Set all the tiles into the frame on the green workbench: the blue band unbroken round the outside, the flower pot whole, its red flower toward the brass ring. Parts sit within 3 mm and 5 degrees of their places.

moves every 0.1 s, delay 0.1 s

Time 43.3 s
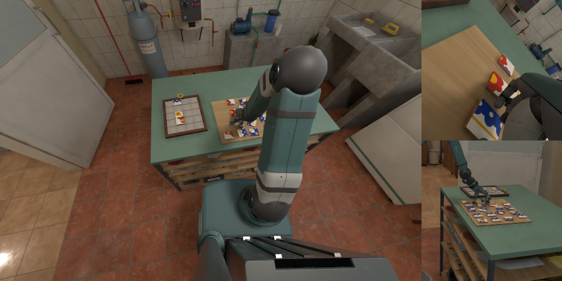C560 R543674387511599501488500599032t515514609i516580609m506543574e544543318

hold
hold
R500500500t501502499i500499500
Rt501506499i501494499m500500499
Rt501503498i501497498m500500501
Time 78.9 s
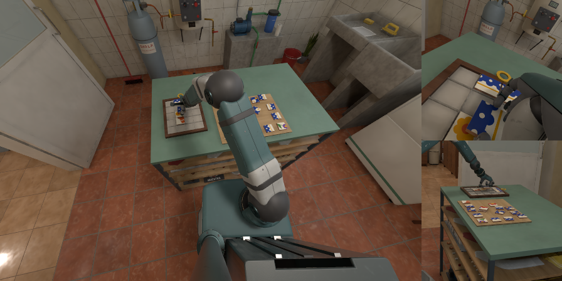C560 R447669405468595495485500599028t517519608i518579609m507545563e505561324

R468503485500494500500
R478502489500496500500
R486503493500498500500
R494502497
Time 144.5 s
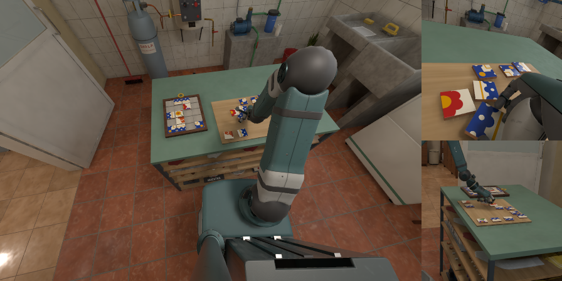C560 R543669396467592519551500586029t516516608i516577607m506544567e545544318

R445498513500488500500m500500499
R445498511500488500500t500516495i503484494
R445498508500489500500
R444499506500489500500
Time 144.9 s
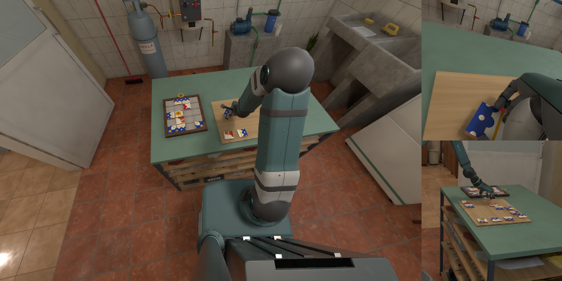C560 R521668401465593513535500594029t516516608i516577607m506544566e536546320

R443499504500489500500t500518495i502482493m500501499
R443499502500489500500
R444499499500489500500
R444500497501489500500t501520494i503481492
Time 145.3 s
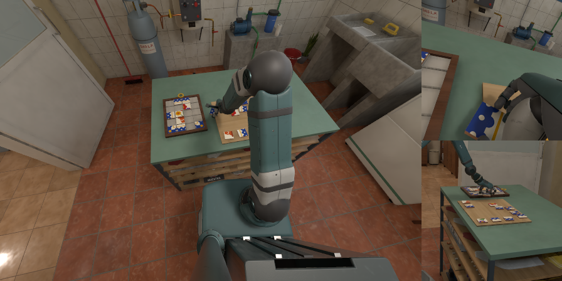C560 R499668402464593507520500598029t516516608i516577607m506545565e527548321

R444500494500489500500
R444500492500490500500t501521493i503480491m500500499
R445500490500490501500
R446501488500490501500t501522493i504479491
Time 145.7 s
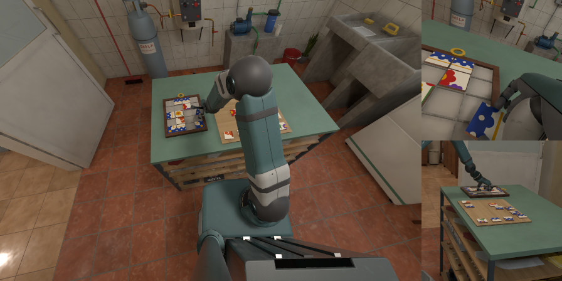C560 R476668399463593502505500600029t516516609i516577607m506545564e518550320

R446501486500490500500
R446501484500489500500t501523492i504478491m500500499
R448502482500490500500
R452503482500491500500
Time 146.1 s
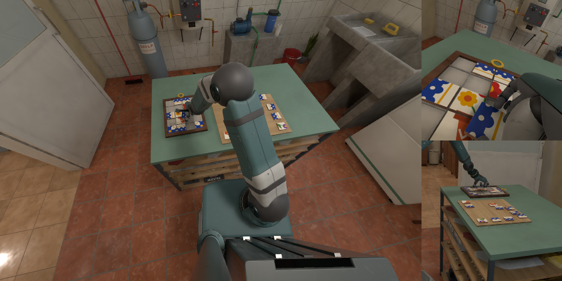C560 R454668393464593496490500599029t516516609i517576607m506545564e509554319

R460502483500492501500
R468503485500494501500
R478503490500496501500
R487503494500497500500
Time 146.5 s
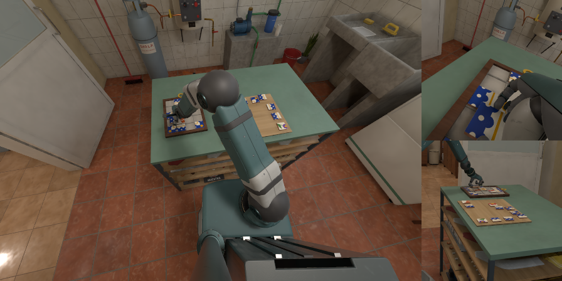C560 R439670387464593492480500598029t516516609i517576607m506545563e502556317

R495501497
R498500498
hold
R500500500
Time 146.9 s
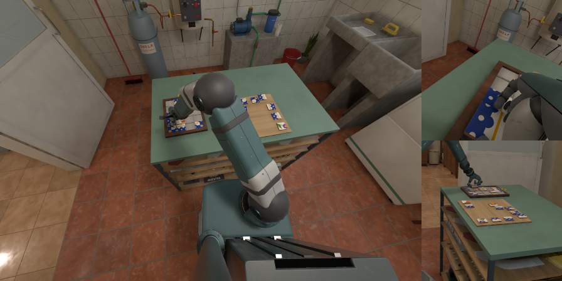C560 R437670386464593492478500598029t516516609i517576607m506545563e502557317

hold
R500501500
R500504500500499499500
R500506501
R500507501
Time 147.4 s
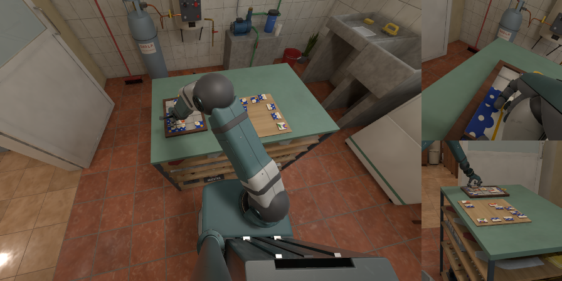C560 R437672386465593491477500597029t516516609i517576607m506545563e501558318

R500506500
R500504500
Rt501521492i503481492
Rt501520493
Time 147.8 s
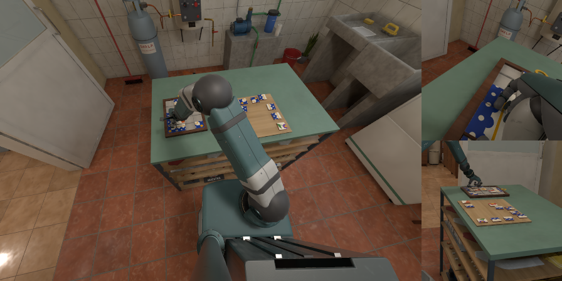C560 R437673386465593492477500597029t516516609i517576607m506545563e501559318

Rt501519493i503482493
Ri502483493
Rt501518494
hold
Rt500514496i502487496
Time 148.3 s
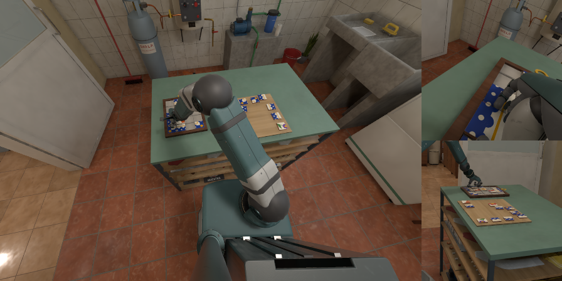C560 R437673386465593491477500597029t516516609i517577607m506545563e501559318

Rt500505499i501495499
Rt500499502i500501500
R501499500t500500502
R502497500t499500501
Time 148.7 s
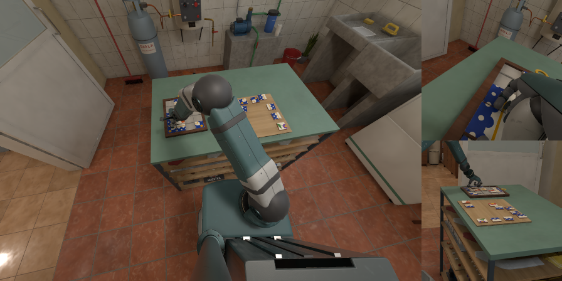C560 R437673386465593491477500597029t516516609i517577607m506545563e501559318

R505494503501501501500t500499501
R511490507501503501500t500499499i499502502m500500502
R524489514500507502500t500499498m500499505
R536491520500510503500i499502502m500500506
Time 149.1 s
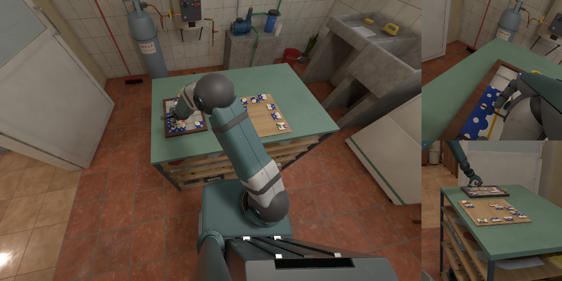C560 R439671387465593493479500598030t516516610i516578608m506545564e502557318

R545494523500512504500t500499499m500500506
R549495524501513504500m500500506
R553496523501514504500t499499500
R554497522501514504500
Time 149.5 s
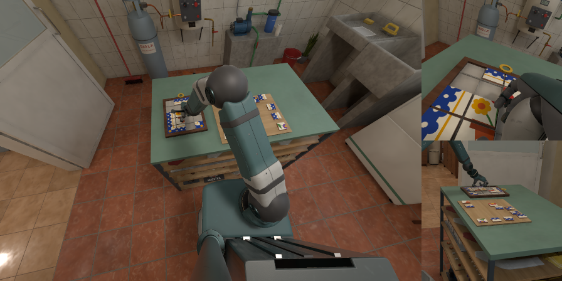C560 R458668397458591500498498600032t516515608i515580610m506544572e513553321

R555497520501514504500
R556499518501514503500m500500501
R557499515501514504500
R557499513502514504500
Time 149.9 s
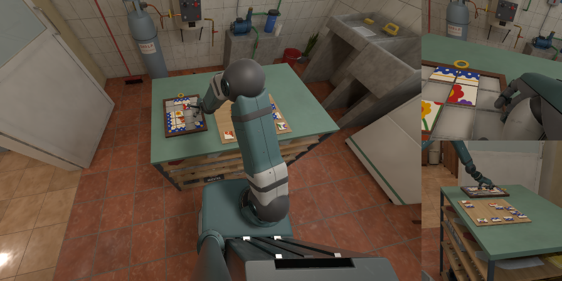C560 R480667406454588510518498598032t515514608i515580610m506544574e522551323

R557499511502514504500
R557499509502514503500
R558499506502514503500
R558500504502514504500
